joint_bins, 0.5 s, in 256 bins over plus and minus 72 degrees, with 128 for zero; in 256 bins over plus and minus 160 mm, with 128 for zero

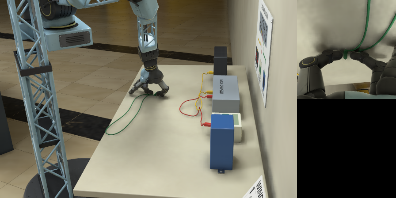R joints 66 73 38 132 -130 23 -51, 476 -104 788, 20 27 -94, -68 73 6, 18, tips 0 -22 158, 30 125 157, 0 19 159, -30 124 157. Torso joints 652. Base. Camera -224 -1783 1579, 33 85 -41, 92 -39 -5

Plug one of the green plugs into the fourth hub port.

128 129 128 128 128 128 128 32 128 128 128 128 128 128 128 128 128 128 128 128 128 128 128 128
